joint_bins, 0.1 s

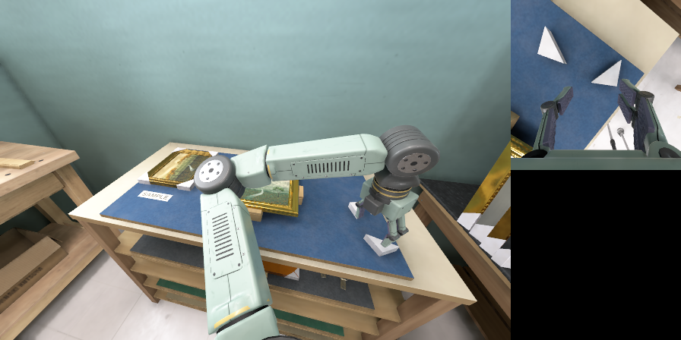R joints -43 100 65 121 77 94 -36, 621 -162 98, 17 -18 -97, -72 -70 0, 76. Torso joints 583. Base. Camera 238 31 480, 77 29 -57, 36 -93 0

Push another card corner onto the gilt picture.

130 127 131 130 130 127 132 161 128 128 128 128
